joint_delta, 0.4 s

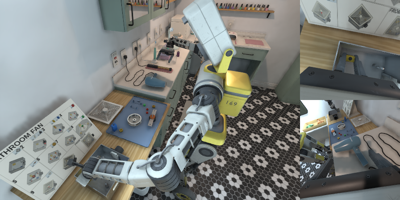R joints 72 72 -69 50 -42 100 -98, 441 -465 241, 14 81 -57, 98 -17 0, 110. L joints 65 76 -89 72 -82 36 -12, 498 535 55, 50 -4 -86, -7 -100 0, 23. Torso joints 458. Base. Camera 101 685 773, 29 -71 -64, -93 -38 0

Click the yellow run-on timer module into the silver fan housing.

R501498500500498499502500 L500481470473529478477477 B500500500
